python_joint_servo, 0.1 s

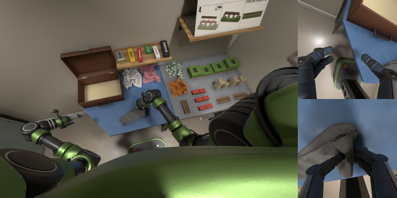R joints -18 -8 97 36 -74 110, 405 -50 57, 0 -2 -100, -13 -99 2, 9, tips 0 -12 144, 12 13 146, -12 13 146. L joints 52 3 89 58 -114 59, 421 419 122, 34 -24 -91, 17 -94 31, 60, tips 0 39 145, 12 -38 147, -12 -38 146. Torso joints 756. Base. Camera 91 -13 939, 40 -10 -91, -24 -97 0
right.servo_j([-0.323, -0.133, 1.700, 0.624, -1.286, 1.925])
right.gripper.move(0.009)
right.move_thumb(0.000, -0.012, 0.144)
right.move_index(0.012, 0.013, 0.146)
right.move_middle(-0.012, 0.013, 0.146)
left.servo_j([0.899, 0.061, 1.556, 1.015, -1.989, 1.038])
left.gripper.move(0.060)
left.move_thumb(0.000, 0.039, 0.145)
left.move_index(0.012, -0.038, 0.147)
left.move_middle(-0.012, -0.038, 0.146)
torso.move(0.756)
base.move(0.000, 0.000, 0.000)

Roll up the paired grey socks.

right.servo_j([-0.455, -0.069, 1.677, 0.432, -1.353, 2.058])
right.gripper.move(0.000)
right.move_thumb(0.000, -0.006, 0.142)
right.move_index(0.012, 0.007, 0.144)
right.move_middle(-0.012, 0.007, 0.144)
